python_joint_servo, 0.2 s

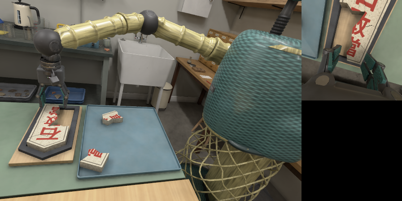R joints 101 -2 68 60 -69 -77 -54, 863 211 895, 0 0 -100, 93 36 0, 68. Torso joints 588. Camera 506 764 1306, -3 -87 -49, -98 -8 21
arm.servo_j([1.763, -0.037, 1.191, 1.048, -1.206, -1.343, -0.935])
arm.gripper.move(0.068)
torso.move(0.588)

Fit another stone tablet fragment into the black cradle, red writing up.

arm.servo_j([1.793, 0.021, 1.217, 1.197, -1.231, -1.339, -0.985])
arm.gripper.move(0.089)
